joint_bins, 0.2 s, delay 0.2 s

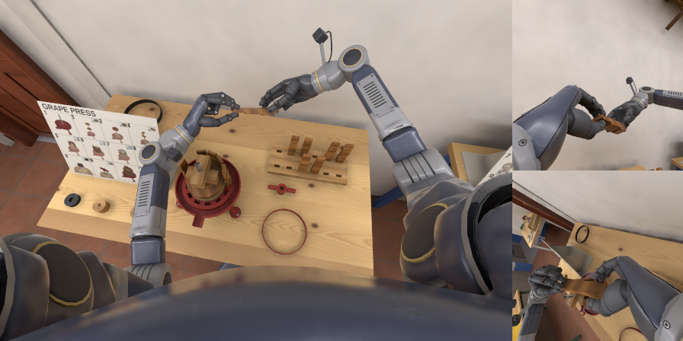R joints 39 50 -59 65 94 -79 34, 522 -79 346, -51 81 -28, 77 28 -58, 39, tips 15 20 125, 24 72 125, 7 76 125, -10 42 58, -22 41 52. L joints 31 5 -31 84 109 -54 -58, 500 19 367, 20 -94 -27, -72 4 -69, 5, tips 14 -35 124, 24 -54 126, 7 -55 125, -10 -41 57, -22 -42 52. Torso joints 805. Base. Head -5 65. Camera 94 -6 843, 42 -4 -91, -9 -100 0

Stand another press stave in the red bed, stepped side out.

127 131 130 123 130 125 125 121 128 128 128 128 128 128 128 128 128 128 128 128 128 128 128 128 129 128 132 125 130 133 0 128 128 128 128 128 128 128 128 128 128 128 128 128 128 128 128 128 128 128 128 128
